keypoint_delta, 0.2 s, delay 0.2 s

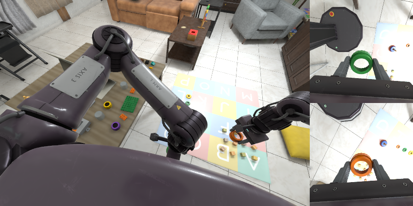R 400 566 169, 0 100 1, -26 -1 97, 54. L 79 567 101, 0 100 0, 34 0 94, 54. Base. Head 14 57. Camera 716, 0 84 54, 100 0 0

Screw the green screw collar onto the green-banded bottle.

R500500499499500507502500495 L500500499499500495503500506 B392543390
